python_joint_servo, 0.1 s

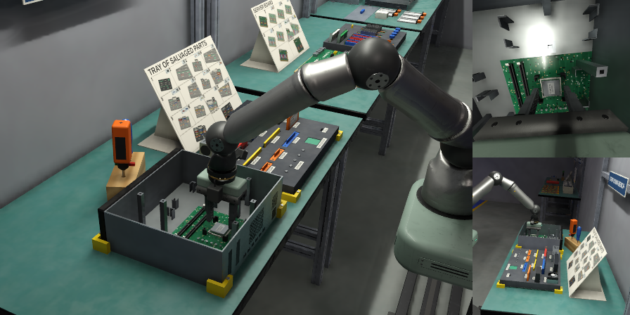R joints -51 49 -33 91 33 50 97, 540 276 45, 0 0 -100, -100 3 0, 50. Torso joints 501. Base. Camera 92 1221 800, 35 -80 -49, -91 -42 3
arm.servo_j([-0.899, 0.857, -0.581, 1.593, 0.570, 0.866, 1.698])
arm.gripper.move(0.050)
torso.move(0.501)
base.move(0.000, 0.000, 0.000)

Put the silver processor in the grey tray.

arm.servo_j([-0.890, 0.879, -0.569, 1.590, 0.581, 0.846, 1.692])
